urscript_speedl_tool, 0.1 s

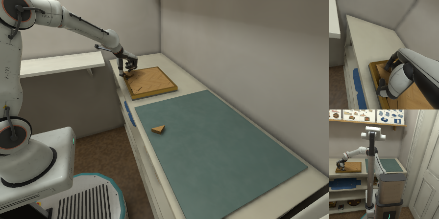R -258 449 983, -1 100 2, 40 -1 92, 22, tips 24 36 155, 24 95 157, 9 64 89, -14 61 79, -31 60 73. Base. Camera 1326, 0 61 79, 100 0 0

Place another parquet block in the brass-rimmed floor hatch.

speedl(in_tool([0.002, 0.005, 0.020, 0.00, 0.00, 0.00]), a=5)
rq_move(243)
set_thumb([0.000, 0.000, 0.000])
set_index([0.000, 0.000, 0.000])
set_middle([0.000, 0.000, 0.000])
set_ring([0.000, 0.000, 0.000])
set_little([0.000, 0.000, 0.000])
set_base([0.000, 0.000, 0.00])
